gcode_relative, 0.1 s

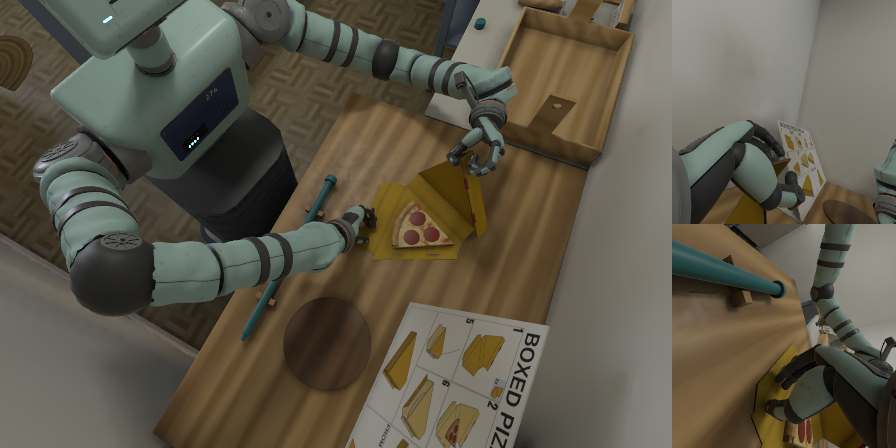R 517 36 835, 38 21 -90, -34 94 7, 22, tips 11 21 104, 17 56 105, 4 56 105. L 620 169 1008, -20 -94 -28, -82 31 -48, 14, tips 14 -20 91, 14 -58 92, 5 -36 62. Base. Camera 661 -183 1548, -27 25 -93, 80 59 -8

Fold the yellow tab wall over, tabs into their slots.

T1 G91 G1 X0.0 Y0.0 Z0.0 A0.0 B0.0 C0.0 S21.0
T1 M100 (thumb) 1.3 1.1 0.0
T2 G91 G1 X1.6 Y2.0 Z-0.1 A-0.6 B0.1 C3.4 S13.6
